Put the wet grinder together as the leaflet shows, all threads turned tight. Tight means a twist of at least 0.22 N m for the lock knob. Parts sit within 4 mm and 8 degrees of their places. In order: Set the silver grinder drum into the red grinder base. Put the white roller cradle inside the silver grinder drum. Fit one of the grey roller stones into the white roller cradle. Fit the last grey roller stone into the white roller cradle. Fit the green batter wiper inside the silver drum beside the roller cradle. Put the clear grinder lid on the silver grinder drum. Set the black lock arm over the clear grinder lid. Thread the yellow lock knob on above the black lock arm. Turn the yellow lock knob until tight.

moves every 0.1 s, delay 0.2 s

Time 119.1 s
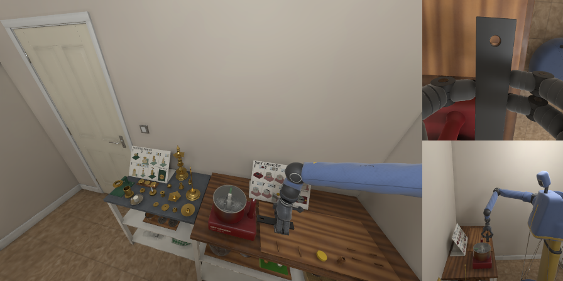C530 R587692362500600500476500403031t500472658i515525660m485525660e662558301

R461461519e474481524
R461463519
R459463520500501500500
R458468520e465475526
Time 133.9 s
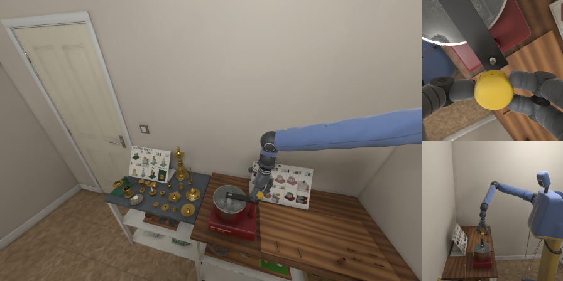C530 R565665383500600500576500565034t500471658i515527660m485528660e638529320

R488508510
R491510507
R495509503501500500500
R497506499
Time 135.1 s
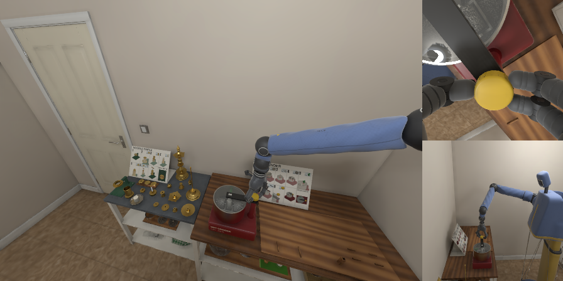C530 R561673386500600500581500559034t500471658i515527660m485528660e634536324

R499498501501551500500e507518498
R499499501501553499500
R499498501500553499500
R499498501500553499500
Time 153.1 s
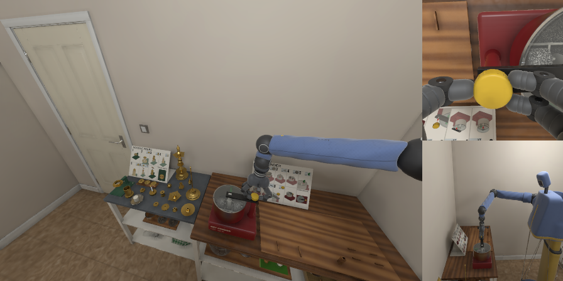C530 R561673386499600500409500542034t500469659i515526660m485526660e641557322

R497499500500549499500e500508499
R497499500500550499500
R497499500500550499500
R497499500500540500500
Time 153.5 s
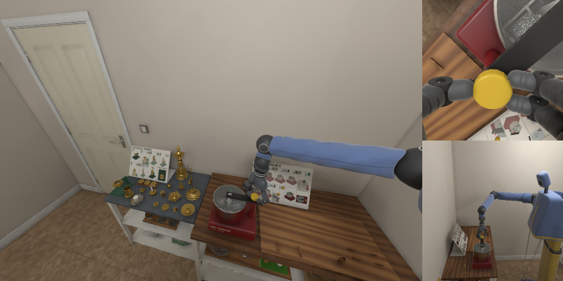C530 R561673386499600500451500587034t500469659i515526660m485526659e642563321

R497499500500521500500
hold
hold
Rt500510496i500492497m500493498e499496501
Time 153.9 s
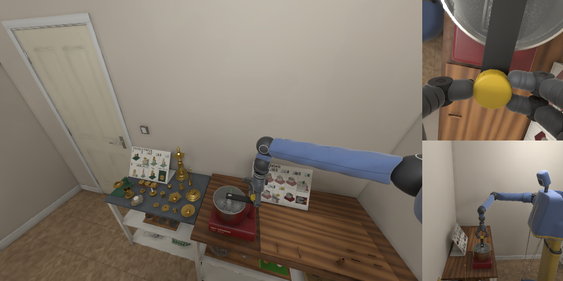C530 R561676386499600500512500599034t500469659i515526660m485526660e642569320

R497498500500497500500t500504498i500497499m500497499e498491502
R497499500500493500500t500499500i500501500m500501500e498485503
R497499500500487500500t500498500i500502500m500502500e499494501
R497498500500472500500t500497500i500503500m500504500
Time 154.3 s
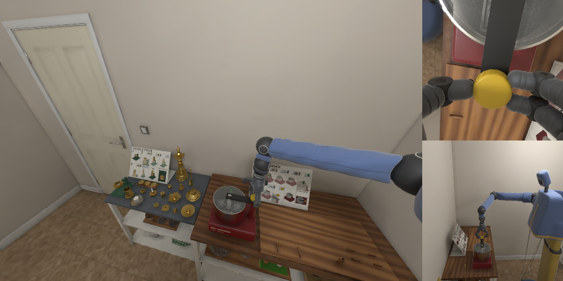C530 R561676386500600500512500599035t500469659i515526660m485526660e642568320

R499498500500457500500t500497500i500504500m500503500
R499500499500450500500
R499498499500449501500t500498500e499486502
R499498499500449501500t500499500m500501500
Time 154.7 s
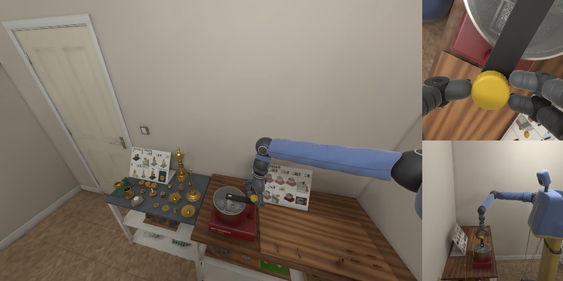C530 R561677387500600500475500597042t500465659i515529660m485530660e642566321

R499498499500449500500i500501500m500501500
R498498499500449500500t500502500i500502500m500501500
R498499500500449500500m500501500e494485504
R499499499499449500500t500502500i500501500
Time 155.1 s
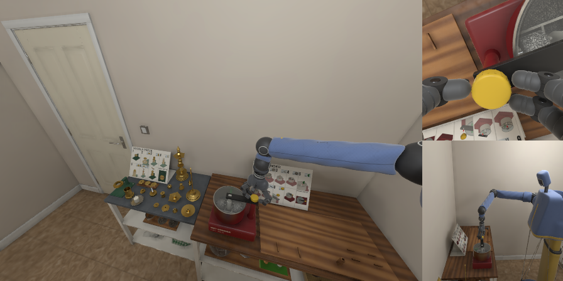C530 R561676386499600500416499555045t500464659i515531660m485531660e641559322

R499498500500449501500
R499498499500449501500t500501500e496487502
R499499499500449500500
R498498499500449500500
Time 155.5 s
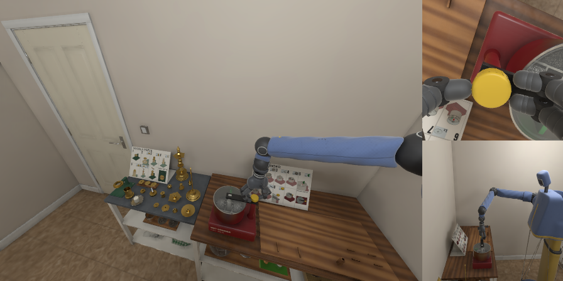C530 R561676386500600499401500484044t500465659i515532660m485532660e639553323

R498499499500449500500e493484503
R499498499500449501500
R499499499500449501500
R499498499500449500500e492484503
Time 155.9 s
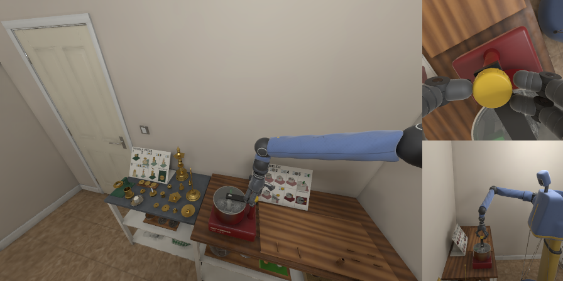C530 R561676386500600500438500422043t500466659i515532660m485532660e636546324

R499498499500449500500
R498498500500449500500
R498499499500449501500e491485503
R499499499500449501500
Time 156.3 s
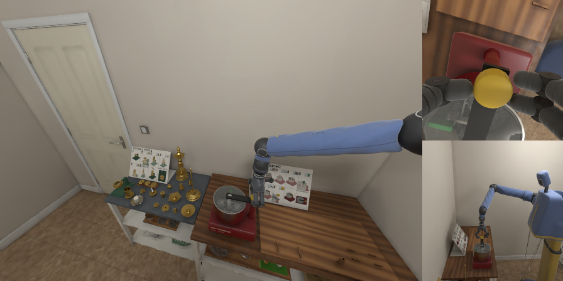C530 R561675386501600500507500400043t500466659i515532660m485532660e633538325

R499498499500449501500
R499498499500448500500e486481504
R499498499500447500500
R499498500500447500500
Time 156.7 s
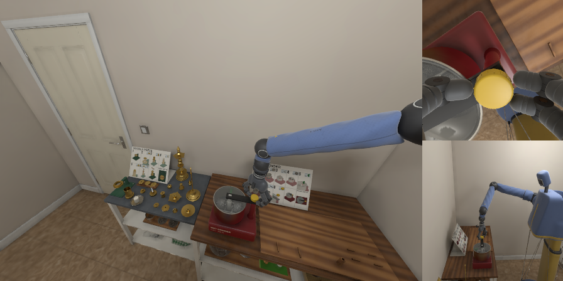C530 R561676386500600500566500425043t500466659i515532660m485532660e630531326

R499499499500447501500
R499498499500446501500e484482503
R499499499500447500500
R499498500500462500500
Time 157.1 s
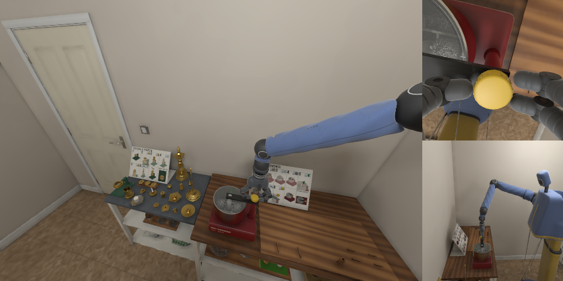C530 R561676386500600501600500501043t500466659i515532660m485532660e624522327

R499498499500483500500
hold
R499499499
Rt500503500i500498500m500498500
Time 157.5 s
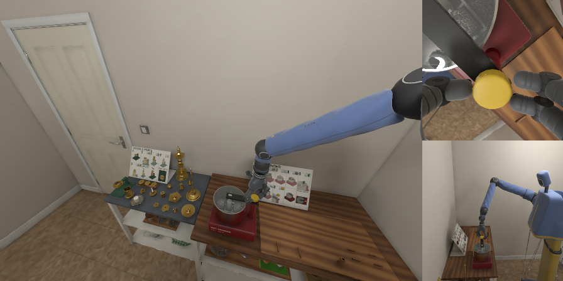C530 R561675386500600501585499552043t500466659i515532660m485532660e619516328

R498499500500501500500t500506500i500495500m500495500
R498499500500502500500t500501500i500495500e505510501
R499499500500504500500i500495500m500495500e508512500
R500499500500506500500i500495500m500499500e507510500
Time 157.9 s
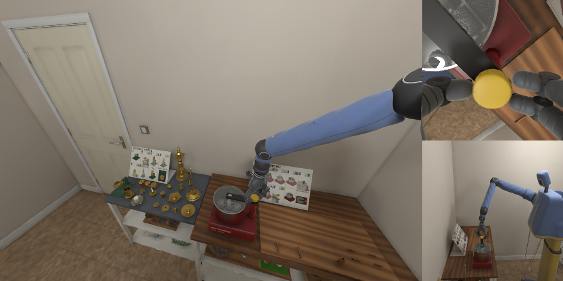C530 R561676386500600501586500552040t500468659i515531660m485530660e619516328

R499499499500513500500t500504498i500498499m500498499
R498499499500522499500t500509497i500497498m500496498
R498499499500534499500t500510496i500496497m500494497
R498499499500544499500t500509497i500495498
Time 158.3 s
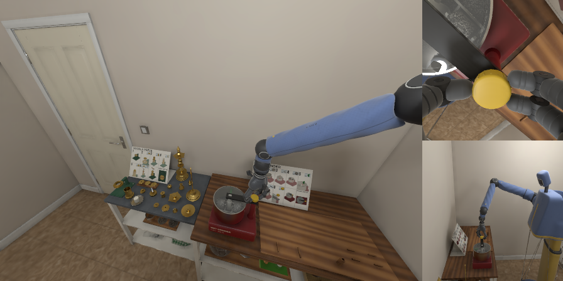C530 R561676386500600501590500543037t500467659i515526660m485527660e621519327

R499499499500550500500t500510496i500493497m500492497
R499498499500552500500t500511496i500492497m500491497e513521498
R498499499500552499500
R498498499500552499500t500512496i500491497m500490497
